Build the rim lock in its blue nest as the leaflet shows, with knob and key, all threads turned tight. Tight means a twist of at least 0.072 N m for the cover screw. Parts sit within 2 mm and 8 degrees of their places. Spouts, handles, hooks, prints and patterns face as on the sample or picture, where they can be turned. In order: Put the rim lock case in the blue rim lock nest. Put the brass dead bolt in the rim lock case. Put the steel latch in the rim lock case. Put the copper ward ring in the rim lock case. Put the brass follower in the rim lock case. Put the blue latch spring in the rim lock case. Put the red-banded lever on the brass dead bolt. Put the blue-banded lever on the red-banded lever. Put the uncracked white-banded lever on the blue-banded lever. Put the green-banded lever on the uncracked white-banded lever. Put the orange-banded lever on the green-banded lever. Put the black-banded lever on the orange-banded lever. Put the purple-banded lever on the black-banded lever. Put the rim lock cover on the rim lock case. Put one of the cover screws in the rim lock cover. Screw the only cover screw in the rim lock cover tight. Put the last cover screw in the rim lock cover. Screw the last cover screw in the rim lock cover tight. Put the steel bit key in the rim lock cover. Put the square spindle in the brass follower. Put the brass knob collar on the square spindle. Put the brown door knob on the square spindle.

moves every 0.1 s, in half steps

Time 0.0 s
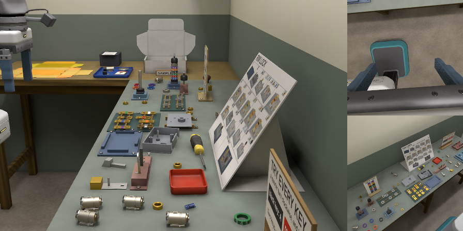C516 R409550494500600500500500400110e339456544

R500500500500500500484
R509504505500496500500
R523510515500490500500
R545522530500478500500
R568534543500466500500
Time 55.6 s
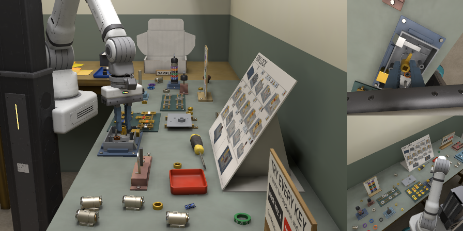C516 R465595541500600500413500450017e423477600

R498508501
R500514500
R500518500
R498522501
R498524501
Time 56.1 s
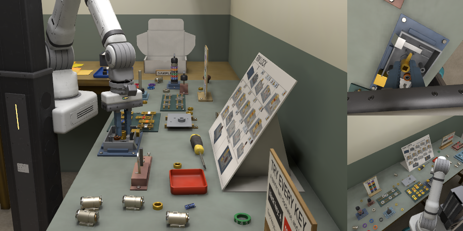C516 R464599541500600501414501449017e425478598

R500524500
R501518502
R501512502
hold
hold
R500502500
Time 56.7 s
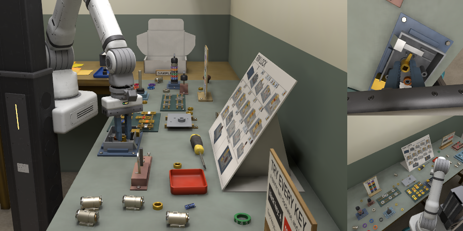C516 R464602541500600501414500449017e426480597

R499502498500500500510
R499502498500500500506
hold
R500500500
hold
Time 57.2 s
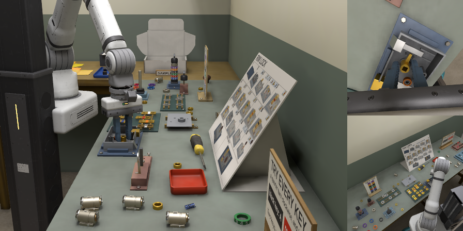C516 R464603541500600501414500449023e426480596

hold
hold
R500482500500496500500
R498466501500488500500
R490466503499458498500
R482478507499426498500
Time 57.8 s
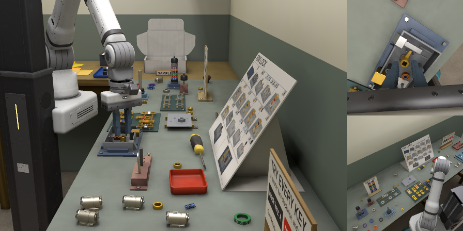C516 R464598541500600501418501443023e424477599

R479488506499406498500
R478490505500400500500
R478492505498408501500
R484492505498422501500
R489488506500448500500
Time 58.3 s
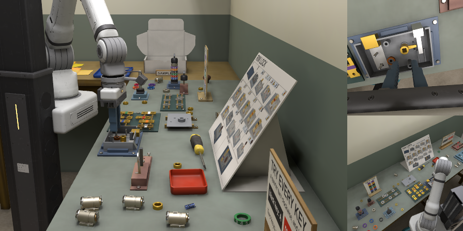C516 R458595542500600500486500401023e420474601

R494484502500470500500
hold
R500496500500496500500
hold
hold
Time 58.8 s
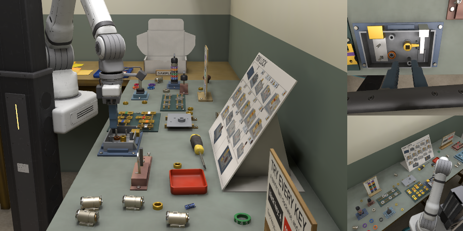C516 R457593543500600500506500400023e419473603

hold
B497500502
B492500505
B486500509
B480500514
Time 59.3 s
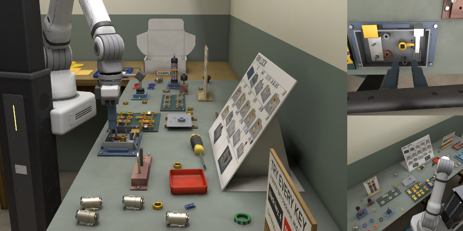C516 R457593540500600500507500400023e418473600

B474499518
B468499522
R500500500 B464498524
B460498527
B457497528
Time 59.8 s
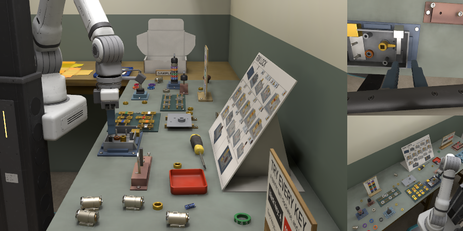C516 R458592529500600500513500401023e415473586

B454496528
B452495528
B450495526
B450494523
B451494520
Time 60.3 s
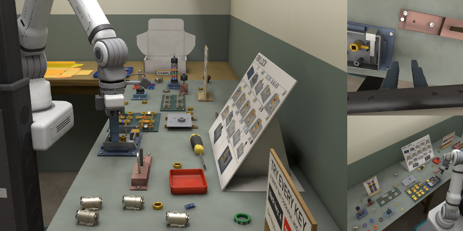C516 R462593514500600500525500403023e413473565

B452493517
B454492515
R499500498 B457492513
B461491512
R500500500 B464491509
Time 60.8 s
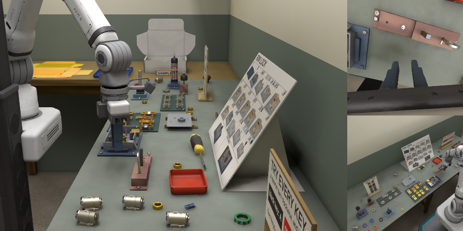C516 R466593498500600500534500406023e412473545

B469490506
B474489502
B479489498
B484488493
B490488491
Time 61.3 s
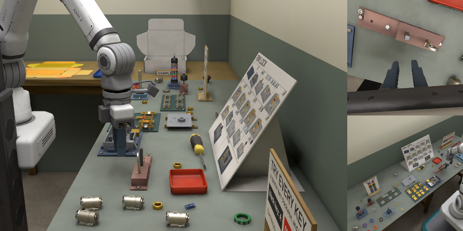C516 R468593490500600500538500408023e413473534

hold
hold
hold
hold
hold
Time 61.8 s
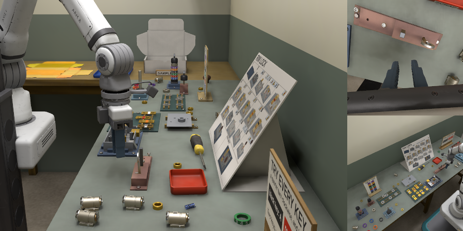C516 R468593488500600500537500407023e413473533

R499500498500500500497 B500500500
R499500483
R497500461500498500500
R496500431500496500500
R500498408500494500500
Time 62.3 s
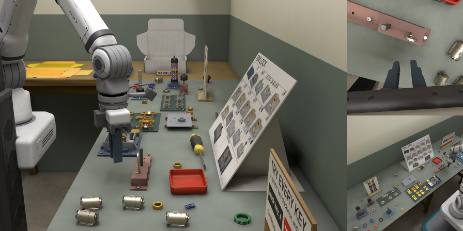C516 R467593477500600500539500408020e413476528

R529498399500490500500
R562500406500488500500
R594500426498488501500
R610500445497488500500
R618500458499488498500
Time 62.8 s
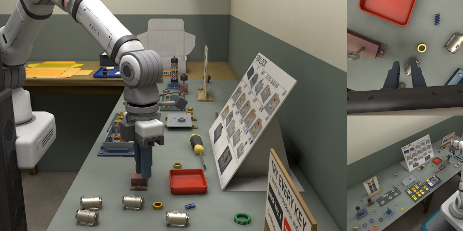C516 R485592458500600500548500412020e424492515

R616502465499488498500
R603506471499490498500
R585508478499492498500
R557512485
R534516491500498500500
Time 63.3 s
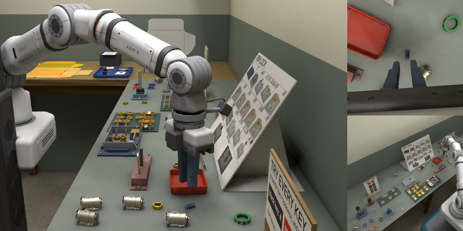C516 R510595451500600500555500416020e439516509

R515510496
hold
R501498502499500498500
hold
hold
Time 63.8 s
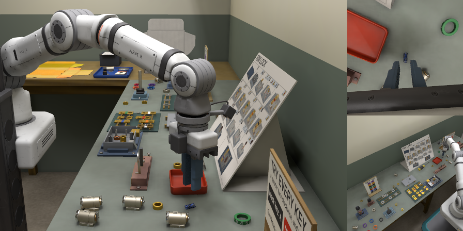C516 R511596450500600500555500416020e440519509

R496516498500508500500
R495532497500516500500
R496544495500514500500
R497546497500508500500
R497538500
